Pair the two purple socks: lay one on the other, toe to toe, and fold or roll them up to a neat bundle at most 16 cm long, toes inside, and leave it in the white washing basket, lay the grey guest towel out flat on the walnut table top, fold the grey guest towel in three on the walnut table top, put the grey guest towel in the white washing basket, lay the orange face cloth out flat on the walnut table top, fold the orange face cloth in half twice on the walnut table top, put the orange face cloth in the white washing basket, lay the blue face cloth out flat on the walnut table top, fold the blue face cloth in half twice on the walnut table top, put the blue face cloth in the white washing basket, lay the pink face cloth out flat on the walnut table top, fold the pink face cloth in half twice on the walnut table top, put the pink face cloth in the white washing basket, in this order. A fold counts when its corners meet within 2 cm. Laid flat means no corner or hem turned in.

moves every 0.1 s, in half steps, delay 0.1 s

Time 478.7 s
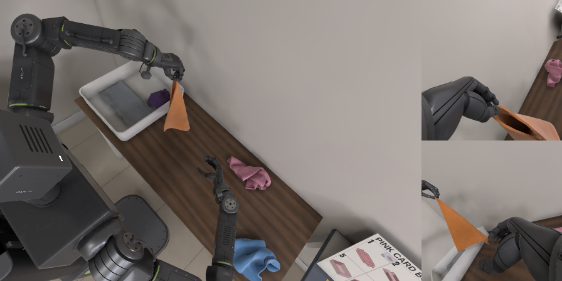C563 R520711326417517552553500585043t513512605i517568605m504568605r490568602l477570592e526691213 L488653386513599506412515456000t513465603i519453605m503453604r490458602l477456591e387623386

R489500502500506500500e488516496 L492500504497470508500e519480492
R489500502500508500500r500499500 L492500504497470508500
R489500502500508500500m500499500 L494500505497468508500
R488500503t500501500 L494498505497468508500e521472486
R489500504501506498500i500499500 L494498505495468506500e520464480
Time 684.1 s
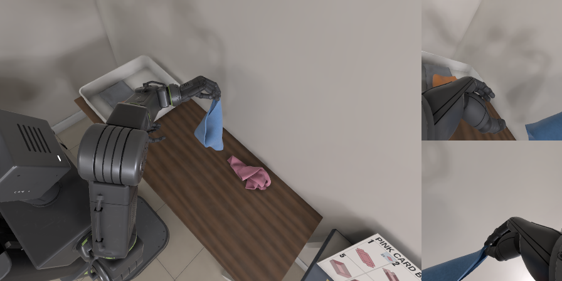C563 R522634355586550496545426550000t511535604i518544605m503546606r489538602l477540592e474587281 L475697353589524539540500409045t513489605i518433605m504432605r489431602l476430592e384730308

hold
R498500496502496501500 L499500502
R498502496505492504500e520496490 L500504507500504500500
R496506495507484508500e540492477 L501508516500508500500
R496508495509478512500e557492468 L502510524500512500500
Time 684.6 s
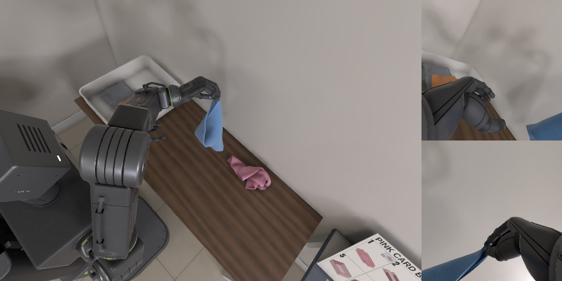C563 R521635355585553503544426551000t511535604i518544605m503546606r489538602l477540592e477587279 L475698355590524537538500407045t513489605i518433605m504432605r489431602l476430592e383730310

R496512492508472513500e566494459 L501512528500514500500
R496512492509470514500 L500512533500514500500
R496512492509468514500t503508497m500495498 L500512533500516500500
R496510492508468516500e565502451 L500512533500516500500
R496510492507468518500e579512449 L501512531500516500500
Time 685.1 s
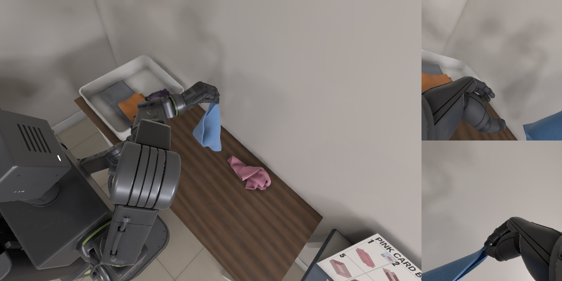C563 R521638354577560523540427555000t511534604i518544605m503546606r489538602l477540592e490586270 L476700361593524527528500404045t513489605i518433605m504432605r489431602l476430592e377729320

R496512492507468518500t503509497i499494498e590522448 L501512531500516500500
R499512492506470519500t503511497e590530448 L503512530502518501500
R499512492504470518500t503513496i499493498m501495498e580530448 L501512528502518501500
R498510493504470518500t503514495i499492497m501494497e574534448 L501510528500518500500
R496510492504468518500t503515494i499491497m501493497 L501510528500518500500
